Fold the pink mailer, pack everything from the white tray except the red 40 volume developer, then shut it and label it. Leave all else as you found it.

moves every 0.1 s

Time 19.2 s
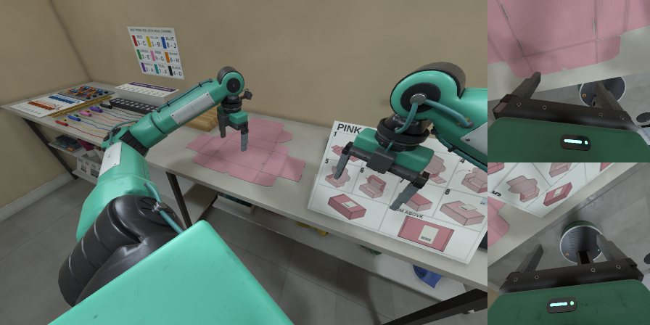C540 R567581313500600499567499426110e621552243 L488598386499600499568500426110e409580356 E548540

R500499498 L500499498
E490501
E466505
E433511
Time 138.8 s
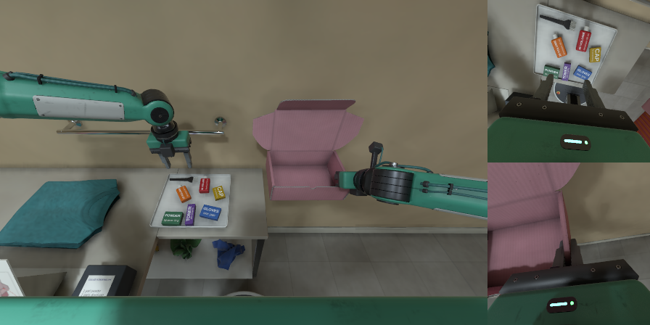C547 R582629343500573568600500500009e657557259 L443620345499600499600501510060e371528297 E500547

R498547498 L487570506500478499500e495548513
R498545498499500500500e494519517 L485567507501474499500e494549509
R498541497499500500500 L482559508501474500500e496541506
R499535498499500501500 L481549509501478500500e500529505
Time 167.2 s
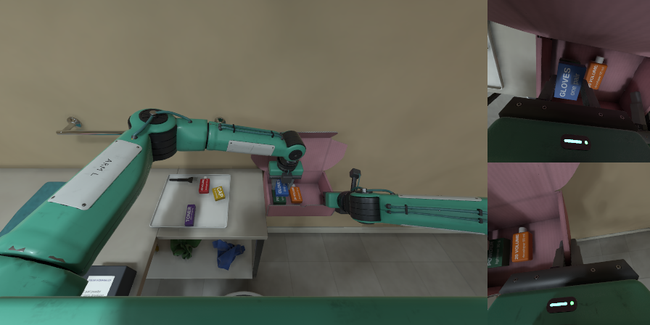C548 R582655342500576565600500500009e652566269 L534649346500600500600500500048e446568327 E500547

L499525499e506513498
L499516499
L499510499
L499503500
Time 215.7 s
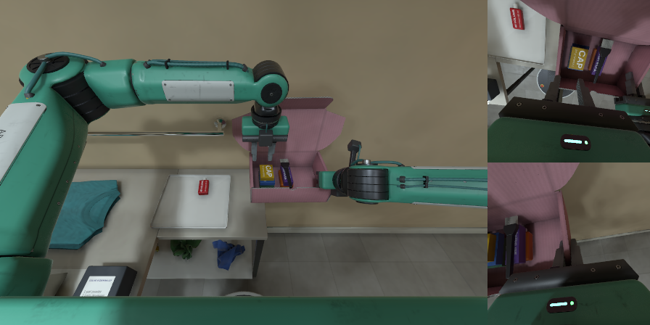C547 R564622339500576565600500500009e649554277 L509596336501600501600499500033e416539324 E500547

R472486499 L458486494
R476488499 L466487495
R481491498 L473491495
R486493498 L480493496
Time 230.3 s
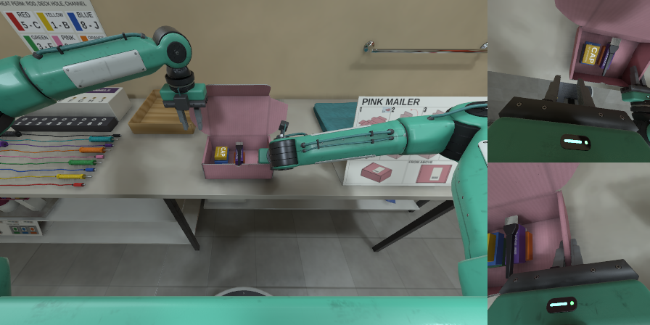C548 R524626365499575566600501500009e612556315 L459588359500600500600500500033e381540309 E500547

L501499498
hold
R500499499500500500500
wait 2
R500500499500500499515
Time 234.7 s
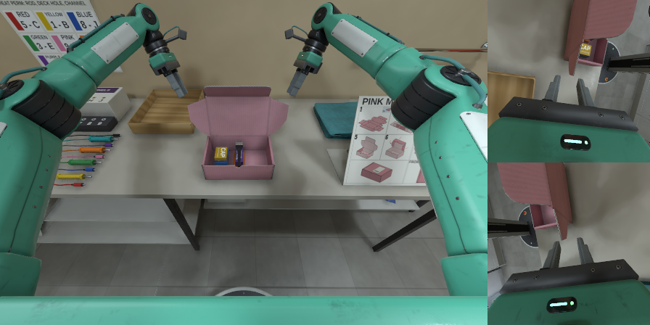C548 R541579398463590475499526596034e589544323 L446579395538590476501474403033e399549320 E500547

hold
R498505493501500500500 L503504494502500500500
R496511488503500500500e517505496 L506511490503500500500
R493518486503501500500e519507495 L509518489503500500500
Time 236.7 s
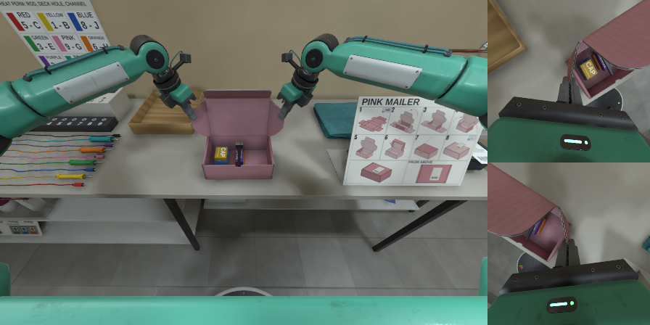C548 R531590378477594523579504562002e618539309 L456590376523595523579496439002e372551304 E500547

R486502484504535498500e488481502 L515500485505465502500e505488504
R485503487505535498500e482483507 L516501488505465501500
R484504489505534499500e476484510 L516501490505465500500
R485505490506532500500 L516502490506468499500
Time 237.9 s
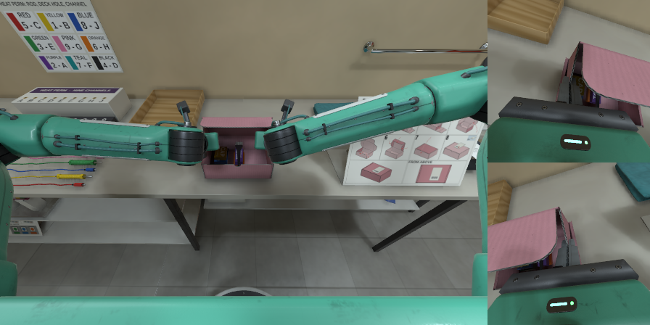C547 R521601363502561579600504495002e606533314 L466601361497561579600496507002e376554308 E500547

R502521490520501500500e486526514 L500518489520499500500
R501518492516501501500e487524512 L501514491516499499500
R501513495511502500500 L500510494512500499500
R501508497505502500500 L500505496506500499500
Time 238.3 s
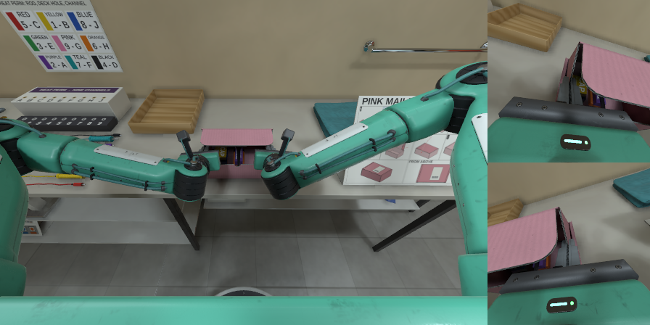C548 R521607359501539592600506496002e601541319 L466607357496539592600494507002e378563309 E500547

hold
R502502499499501500500
hold
R502502500 L500499499500500499515
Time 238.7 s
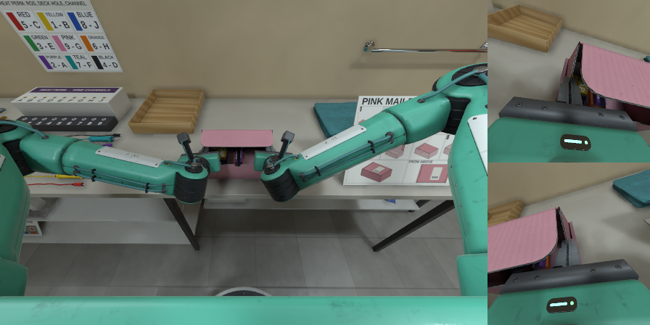C547 R521607359502538593600506496002e600542320 L466608357496538592600494507002e379563310 E500547

hold
hold
hold
L501499498
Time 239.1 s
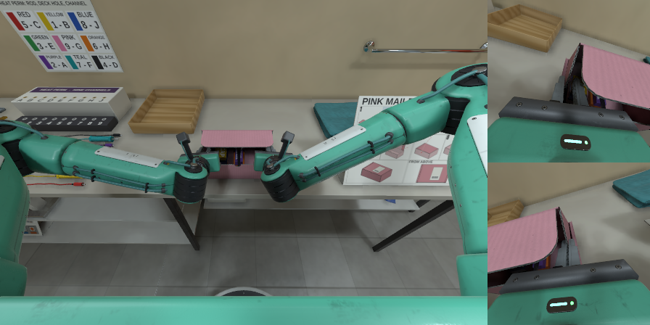C547 R521607359502537593600506496002e600542320 L466608357496538592600494507017e378563310 E500547

L501497494
L500495488
L496492481
L490491478e490494493
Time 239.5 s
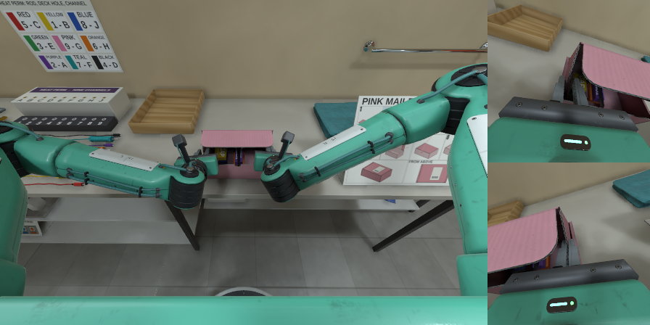C547 R521607359502537593600506496002e600542320 L466606353497538592600493506017e377564309 E500547

L478491483499501501500e476489482
L469491491498504503500e463486469
L470485494493511508500
L478477493488519513500
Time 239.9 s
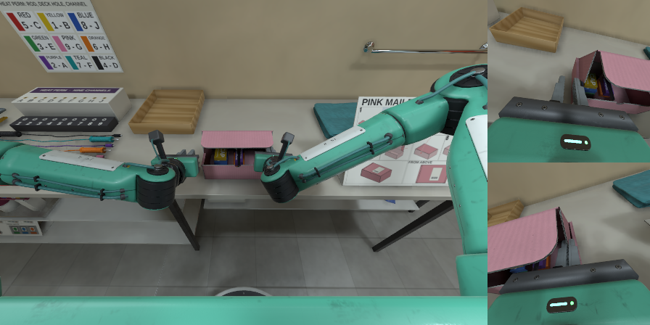C547 R521608359502537593600506496002e600542320 L454601347503545589600502495017e364557297 E500547

L488470491484526517500
L495465490481530520512
L503465494480532521500e488454469
L509469501480532521528
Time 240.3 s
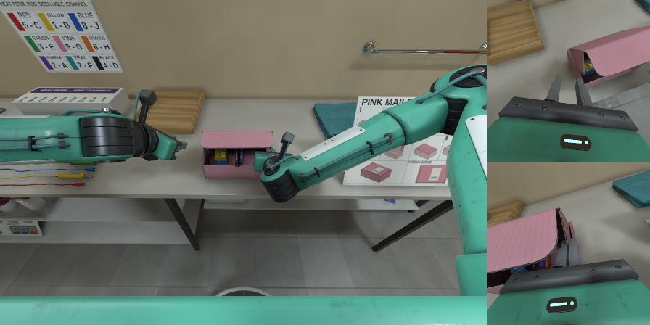C547 R521608359502537593600506496002e600542320 L452588345522570568585521451039e353540279 E500547

L517473511479533521500
L524477517479533522518
L530482517479534522500
L534487514479534522517
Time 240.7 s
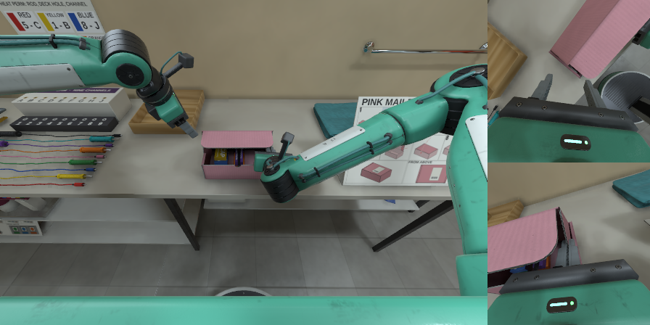C547 R521608359502537593600506496002e600542320 L460580351521591537550522416064e365524289 E500547

L537493509479533521500
L541498506481531520508
L544503504486524515500e567493540
L545507504491515509500e559497531
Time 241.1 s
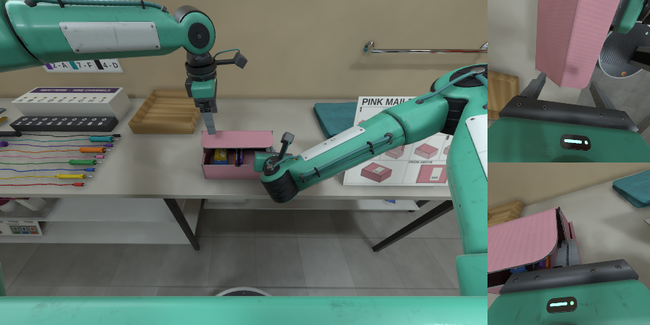C548 R521608359502537593600506496002e600542320 L476579355504600504506504400090e392518308 E500547

L539513505496507505500
L531519505
L521521504
L513519501
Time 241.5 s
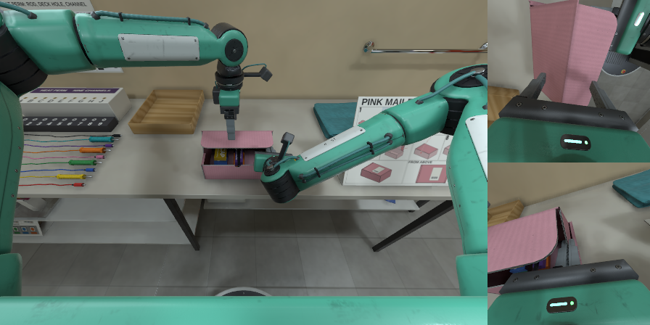C548 R521608359502537593600506496002e600542320 L490587357499600500499500400090e407521315 E500547

L506514500
L502509500
L500504500
L500501499
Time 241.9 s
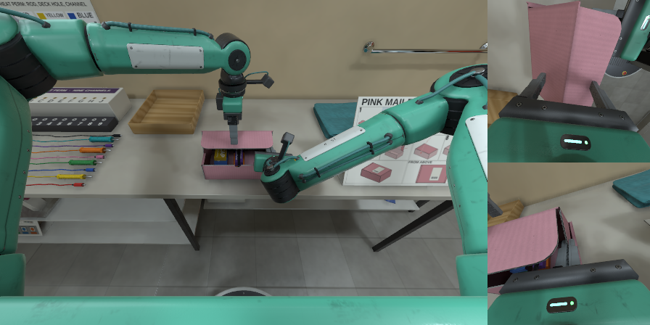C547 R521608359502537593600506496002e600542320 L491590357500600500499500400090e408523317 E500547

hold
hold
R500499499500500500500
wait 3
R500499500500500500515
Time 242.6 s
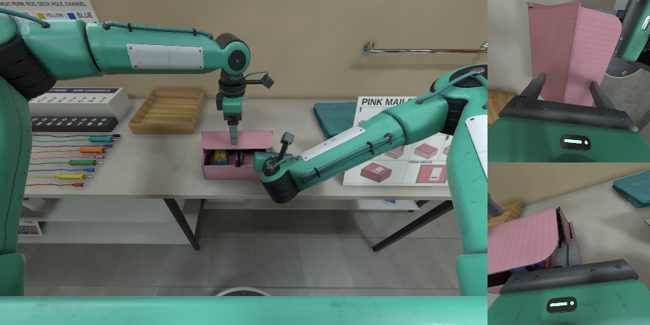C548 R520608358502537593600506496005e600542320 L491591357500600500499500400090e408523317 E500547

hold
hold
R501499497
R502498492499501500500
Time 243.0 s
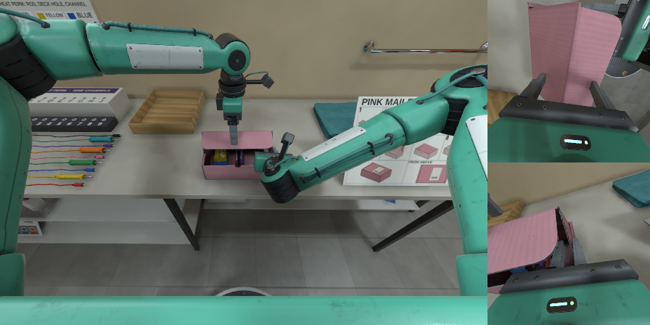C548 R521608358502538593600506496017e600542319 L491591357500600500500500400090e408523317 E500547

R504495486
R506492481e504495497
R515491482e514492492
R525492487499499499500e527491485
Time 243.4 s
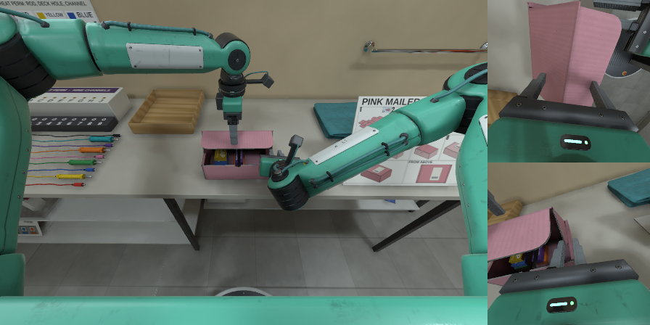C548 R526605351502538592600506495017e603540318 L491590357500600500500500400090e408523317 E500547

R534489495496494496500e546482470
R539484502492488492500e565482452
R536480511487481487500e569479439
R529478520483474482505e553468438
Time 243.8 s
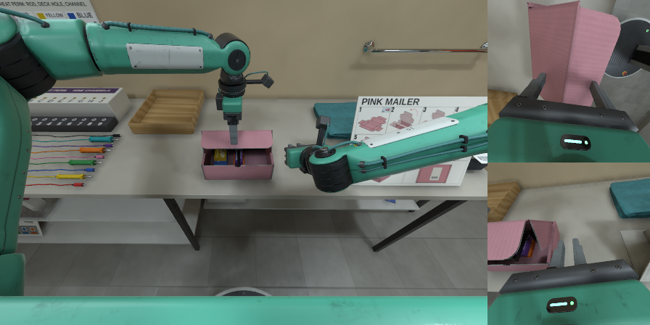C548 R539600353493549587599495511017e626533300 L491590357500600500499500400090e407523317 E500547

R517482528482471481500e525459454
R507490534483472483500e497457478
R501497537484475485516e475455498
R499499535486478486500e464458509
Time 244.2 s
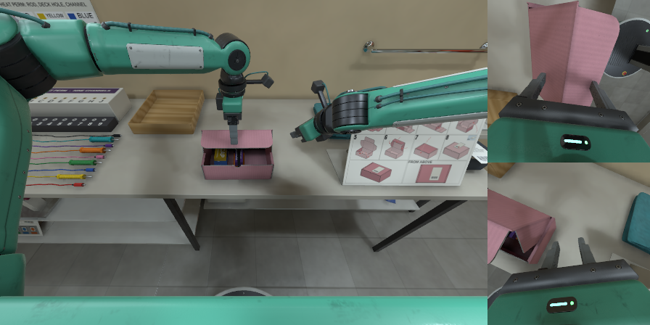C548 R544596369477574563580479555038e629515288 L491590357500600500500500400090e407523317 E500547

R498499532488480487500e467477516
R498500530488481487500e480505523
R494503532487479486521e487530534
R488508535484474484500e476539545
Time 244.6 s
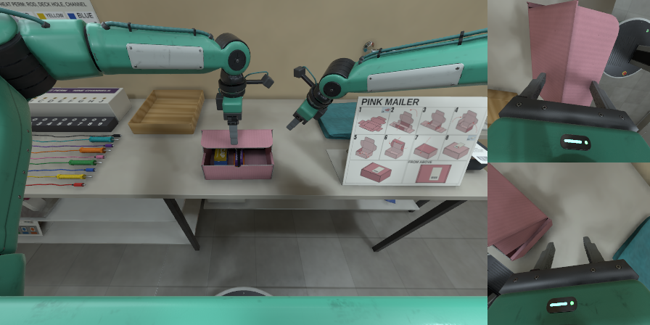C547 R543597384477589541556477580059e619515297 L491591357500600500500500400090e407524317 E500547

R481512537482471482523
R471514537481470481500
R463515534483471481522
R458519530486475484500
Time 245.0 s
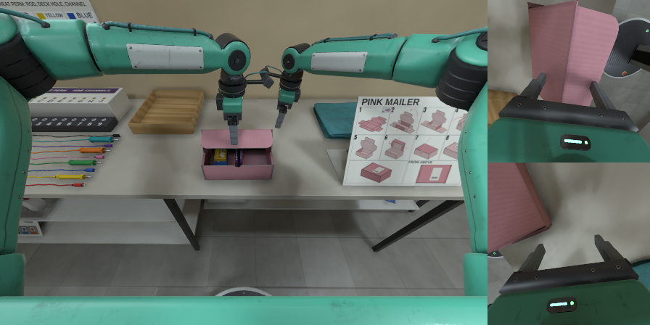C548 R533602397490599511518491598102e594528318 L491591357500600500500500400090e408523317 E500547

R455522525490482488509e410537532
R450526517495490493500e420535520
R446528509499496497500e432533511
R449528503
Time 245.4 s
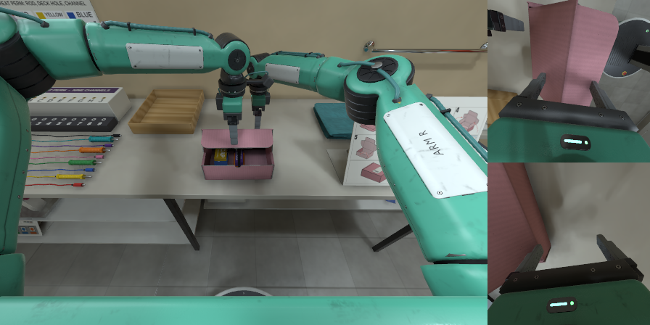C548 R512613404500600498499502600110e562542327 L491590357500600500500500400090e408523316 E500547

R455524500 L500500499
R468517497 L499504499499499500500
R481510494 L498509500497499500500
R493503494 L497513501496499500500
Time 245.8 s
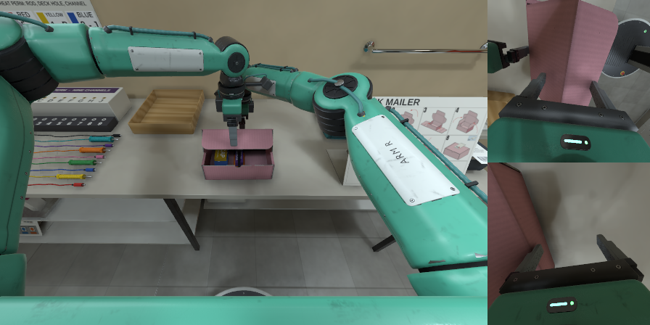C548 R498621404500600499499501600110e549549327 L491592357500600498501498400090e408525317 E500547

R499501495 L498516503496500500500
R501499497 L499517504496500500500
L500517504497500500500
L500518504498500500500
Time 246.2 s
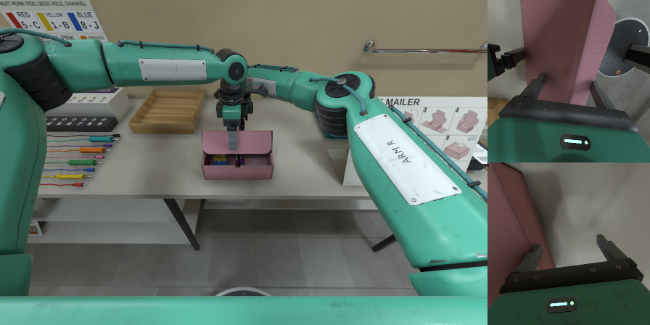C548 R497622403500600500499500600110e550549327 L490600359500600491501491400090e409530319 E500547

L500518504e506510505
L500518505502500500500e505508504
L500518506505500500500e501506502
L500519504510500500500
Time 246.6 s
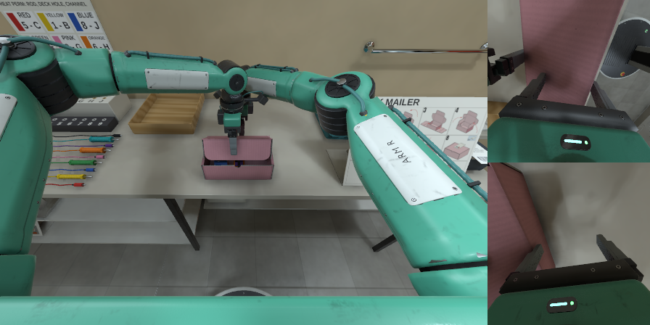C548 R497622403500600500499500600110e550549328 L490606361500600494501494400090e409533320 E500547

L501518501513500500500
L501514497514500500500
L501510496511500500500
L501505497506500499500
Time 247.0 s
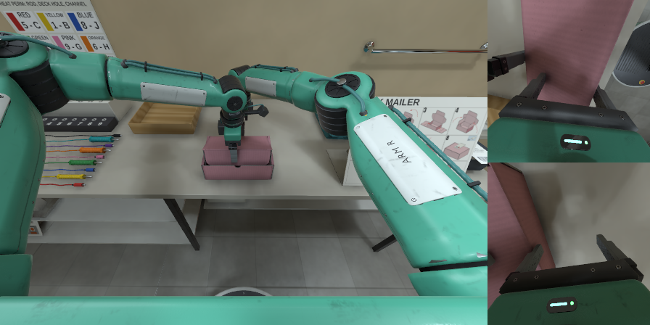C548 R497622403500600500499500600110e550549327 L490612360500599513501513401091e407531319 E500547

hold
hold
L501500494497501501516
L501501489493501501519
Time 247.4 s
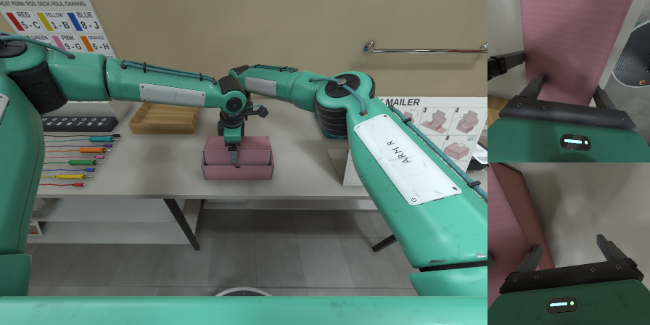C548 R497622403500600500499500600110e550549327 L490612360500599512501512401092e407531319 E500547

L501506488487501500500
L501509493483500500500e508517507
R503497501 L501512496483500500500e511518508
R508494502 L501510498488500500500
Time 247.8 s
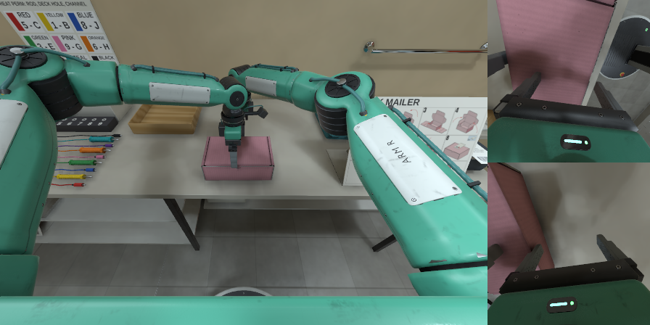C548 R498621403500600500499500600110e550549327 L490615357500600490501490400109e409536321 E500547

R517486502 L501505499493500500500
R527479500e519485500 L501503498
R539471494502500500500e540471497 L501499498
R546467486504500500491e556463492 L500493498
